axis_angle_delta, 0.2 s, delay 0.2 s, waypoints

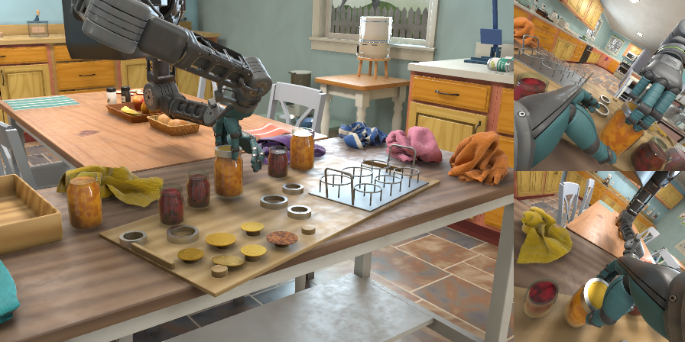R 337 -195 132, -1 0 -100, -56 83 0, 61, tips 15 9 125, 24 86 126, 6 85 125, -10 41 60. L 341 -122 87, -9 -89 -44, -99 11 -2, 86, tips 15 4 124, 21 -98 126, 4 -97 125, -12 -98 121. Base. Camera 607 -1502 496, -14 94 -30, 99 15 1

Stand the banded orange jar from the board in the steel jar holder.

right position: 0.9 0.4 8.8; gripper: 4.7; thumb: 0.2 3.1 -0.6; index: -0.1 -1.6 -0.2; middle: -0.1 -1.7 -0.4; ring: 0.0 0.1 -0.3
left position: 0.1 -0.1 0.0; rotation: -0.35 0.74 0.58 0.3; thumb: -0.1 0.0 0.1; index: 0.0 -0.1 0.0; middle: 0.0 0.0 0.0; ring: 0.0 -0.1 0.1
base: 0.0 0.0 0.0
